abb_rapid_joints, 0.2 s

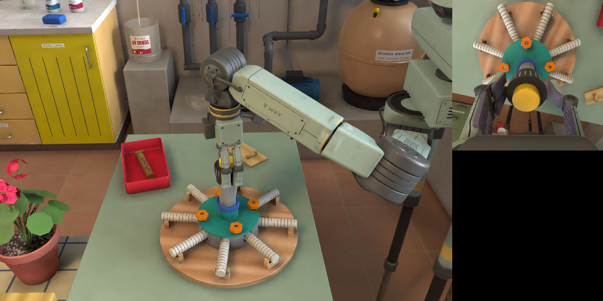R joints -70 110 68 94 67 109 131, 672 156 196, 0 0 -100, 30 -95 0, 70. Torso joints 609. Base. Camera 626 929 775, 5 -83 -56, -100 -4 -2
MoveAbsJ [-70.4,109.6,68.0,94.0,67.2,109.2,131.0], vmax, fine, tool0;
g_MoveTo 70.4;
Set_torso [608.8];
Set_base [0.0,0.0,0.0];

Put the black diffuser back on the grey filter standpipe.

MoveAbsJ [-69.7,111.3,66.8,91.5,66.2,111.0,131.7], vmax, fine, tool0;
